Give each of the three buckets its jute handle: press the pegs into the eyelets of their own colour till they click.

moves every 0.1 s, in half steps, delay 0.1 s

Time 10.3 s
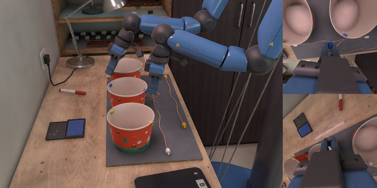C530 R466631528455589491521521596014e570582556 L513633491489599507522495597014e596588465

R486512464496512499500 L496504499497514493500
R493506478497506501500 L499502502498506496500
R496502488 L499500502498502499500
R499502494
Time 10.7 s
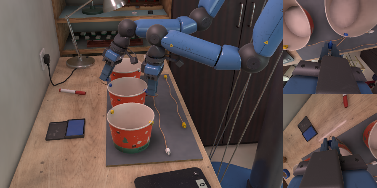C530 R462633521455589491530524592014e564579552 L512634491495600506531496595014e592587466

hold
hold
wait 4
R496502502 L503504509
R491508503 L507510519500502500500
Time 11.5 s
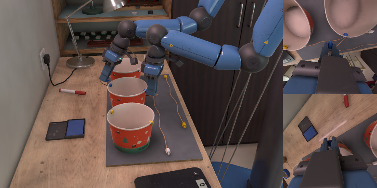C530 R462633520455589491530524592014e564579552 L512634491495600506531496595014e591587466

R487516505499502497500 L509516533
R487522508 L510522546501502498500
R494520506500502500500 L506520545
R502516501 L503514536500502500500
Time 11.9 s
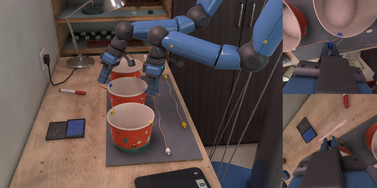C530 R460636521455589491531524592014e561577551 L514636497495600505532496595014e592587468

R508508498 L498508521
R512502496 L492502509
R512500496 L488498504
R511500495499500497500 L488498504
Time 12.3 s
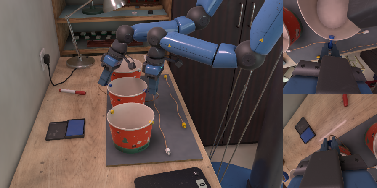C530 R461639521455589492531524592014e562578552 L514640503495600505533496594014e590586470

R511502495 L488500504501500503500
R516504494498500496500 L484498506
R521506495 L481496507501500506500
R523508494500498493500 L478496507503500507500
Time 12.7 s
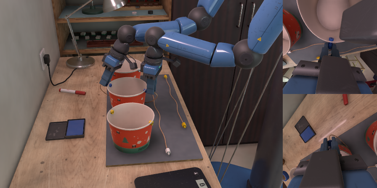C530 R462639521455589492532524592014e564579552 L512639504496600505533496594014e588585470

R524510492 L477496509
R520510492498498492500 L478496507
R517508492 L481496507502500508500
hold
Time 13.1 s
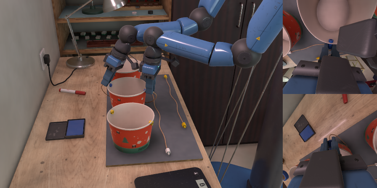C530 R463639520455589492532524592014e564579552 L511639504496600505533496594014e587585471

R513508495 L484496506503500507500
R511506495499498494500 L488496504
R507504497499500497500 L492498502502500504500
R503502499500500500500 L497498501500500500500
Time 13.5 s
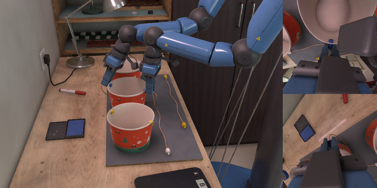C530 R463639520456589492531524592014e564579552 L511639504495600505533497594014e587585471

R500500500500500500500 L500500500
R497500501 L503500499500500500500
hold
R497498501501500503500
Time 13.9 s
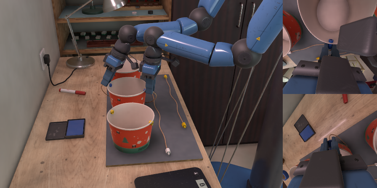C530 R463639520456589492532524592014e564579552 L511639504495600505533497594014e587585471

hold
hold
R497500501500500500512 L504500498499500497512
hold
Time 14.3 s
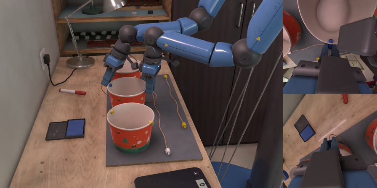C530 R463639520455589492531524592014e565579552 L511639504495600505533497594014e587585471

hold
hold
R500498500
hold
hold
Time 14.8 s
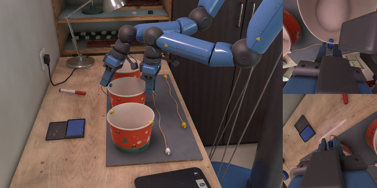C530 R463639520456589492531524592026e564579552 L511639504496600505533496594026e587585471

hold
R502494501 L503494499
R503486502 L504486498
R504476505502498501500 L506474494501498503500
R509466508502496501497 L508464491502494504497
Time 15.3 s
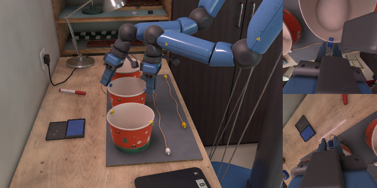C530 R463637521455589492531524592026e565579552 L512637504496600505533496594026e588585470

R517462511504488501500 L512462482502488504500
R526466515509480501500 L512466472504480508500
R534476521513472502500 L511474462507470512500
R544486525515466503500 L512484453508462513500
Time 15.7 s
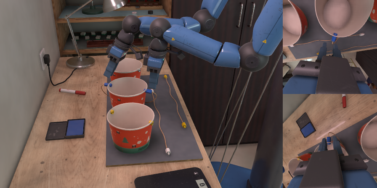C530 R467629524455589491520520596023e569582554 L514630499490599507521495598023e592587468

R547494527518460502500 L513494448509458516500
R549498528518458502500 L514500447510456517500
R549500528518460502500 L512500446510456517500
R549500531521458502500 L512500443510456517500
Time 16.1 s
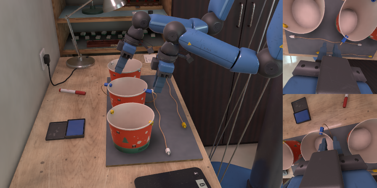C530 R477628529456589489493508599023e578586558 L516628489477597509493489599023e605590462

R549500531521456502500 L513500441512456515500
R552502530521456502500 L513500441512454511500
R554502531522456503500 L513500441510454507500
R554502531522454503500 L513502441509454504500
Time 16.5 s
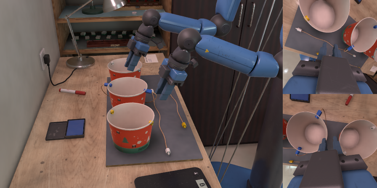C530 R490628537459590489457491590023e589589562 L520628474463593507458477588023e617590459

R554500531523452501500 L512502438512452501500
R555502532523452501500 L514502437511450498500
R552506530519452501500 L513506441511452495500
R547512527514452497500 L513512448509452494500
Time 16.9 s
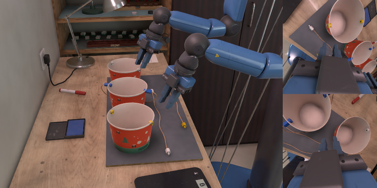C530 R502629544461592490428477565023e600590565 L523629460462592501429470564023e623590459

R539520524509450494500 L510522456510452492500
R532532521506448494500 L507532464509452489500
R528546516502448494500 L506544470509452487500
R521554512499448494500 L504554476509452487500
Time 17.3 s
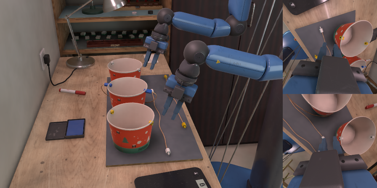C530 R510634549470594482408476532023e607590566 L525635451469595495409472531023e622590459

R517558511494452494500 L503560481508456488500
R515560510492458494500 L502560482506462487500
R515554510492468494500 L503552485503470488500
R514544507492476494500 L503544488502478489500
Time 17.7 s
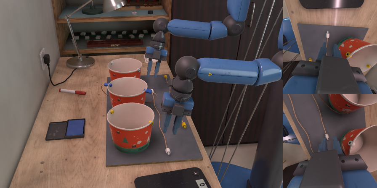C530 R514647551482593469402481499023e605590566 L525648447481598493402481499023e617590459

R508530506493486496500 L504530491502488494500
R505520503495494497500 L503518495501496496500
R504510501 L501508498
hold
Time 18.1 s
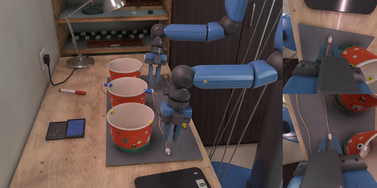C530 R516654552489592463402484491023e602590567 L526654445487599492401486490023e613590459

hold
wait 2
R499508497 L498508499
R498518492 L497520498
R496528485 L498530496
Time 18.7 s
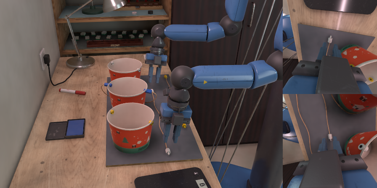C530 R516655552488592463402484491023e602590567 L526655445487599492401486491023e613590458

R495534482 L496538495
R496532485 L495536497
R498526489 L497528498
R497516493500500500500 L498516499
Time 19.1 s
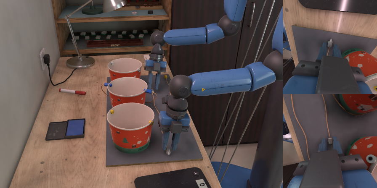C530 R515662549489592463402484491023e600590566 L525663444487599492401486491023e611590458

R499508497 L498508499
hold
hold
R501500498500500500477 L500500500500500500477
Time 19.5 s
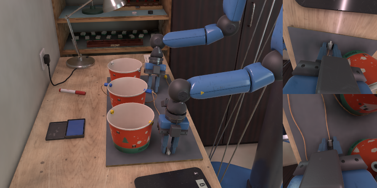C530 R515664548489592463402484491023e599590566 L525665444487599492401486491023e610590458

hold
hold
hold
hold
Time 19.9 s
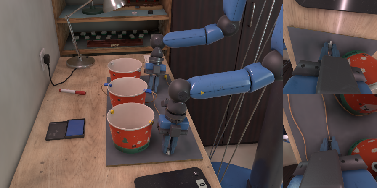C530 R515664547489592463402484491015e599590566 L525665444487599492401486491015e610590458

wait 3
R502498501 L502494501
R501494503502500501500 L503486502499502502500
R501486506505504503500 L504472505499504504500
R502478508507508504500 L503456509499506504500
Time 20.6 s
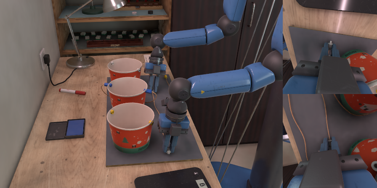C530 R515663548488592463402484491014e599590566 L525664444486599492401486491014e611590458

R499470512507514504500 L502438516498512506500
R497464515508522503500 L500426522497520508500
R496460517508530503500 L499418531496528509500
R492456519508536503500 L498418539496534509500
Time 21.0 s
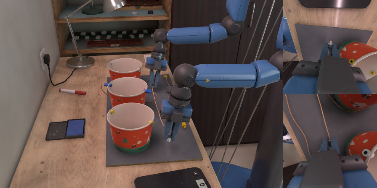C530 R515657550482594470402481501014e604590566 L525651447480598492402480501014e616590459

R491452520508540503500 L496426553496538509500
R489452519507542504500 L497440565498540511500
R489452519506544506500 L498456578498542511500
R488450521504544508500 L499470591499542512500
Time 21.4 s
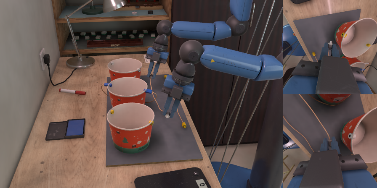C530 R513647555472594483407478529014e609590566 L525634459471596496408473529014e621590459

R489452524503542509500 L499480598501540513500
R489454527500542507500 L500486601502540511500
R489458531497542505500 L500488604500542507500
R487464537495542504500 L497488604499542504500
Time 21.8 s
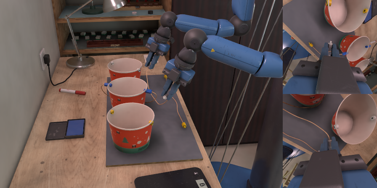C530 R511636560463593495423472557014e612590566 L525629480463593506424466556014e622590457

R485472543492540502500 L496488603499540504500
R485480550490540501500 L496490603498540503500
R485484555490542501500 L489490603495542504500
R485484558489542502500 L478492601494542506500
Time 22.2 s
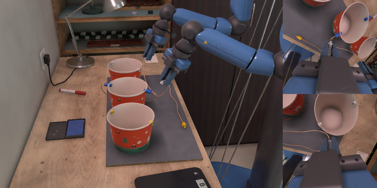C530 R508629569461592502446475580014e609590566 L524627503463592516447465577014e615590459

R487484559489540502500 L465494595492540504500
R485484558489540502500 L456496586492540502500
R482486555488540504500 L451500580490540501500
R476488554486538503500 L449502572487538498500
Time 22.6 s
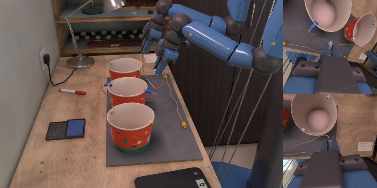C530 R504626582461592506474483595014e604590566 L517625524467592521475470592014e602589468

R460490548486538503500 L457504558486538496500
R446492541485538504500 L465506541486538496500
R431498528484536506500 L476510525484538494500
R415504515481536507500 L485512512484538494500
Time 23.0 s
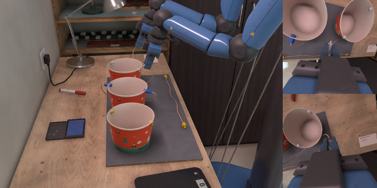C530 R497624592461592508500492600014e594590569 L508626536474594520500479598014e586583480

R407510498479536505500 L488514504486538493500
R409514485481536504500 L487516501486538493500
R416518470482534502500 L487516501487538491500
R426522463483532503500 L490514501489534491500
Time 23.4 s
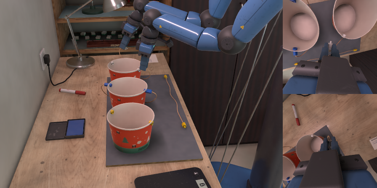C530 R476626594459591505532509594014e577585573 L504630539486598515531491594014e578578485

R441522458486526503500 L493512500491528492500
R457518457489518502500 L494510501492522494500
R471514461494512501500 L496506502496514495500
R482510469497506501500 L496504502498506496500
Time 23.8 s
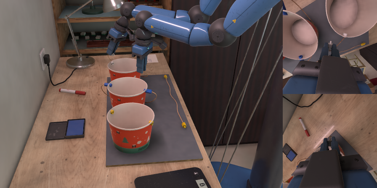C530 R462631585459591504550519585014e566581572 L502633539495599509551495586014e571573489

R492506480 L498502499497502498500
R495504489 L500500500498502499500
hold
hold
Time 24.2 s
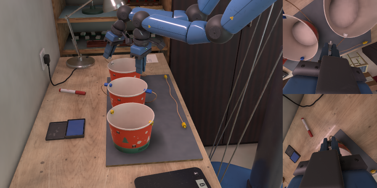C530 R459633580459591504552520583014e563580570 L501634540497600508554495584014e569571490

L500500500
hold
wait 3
R496504502500502500500 L504504508
R494508506 L510508517
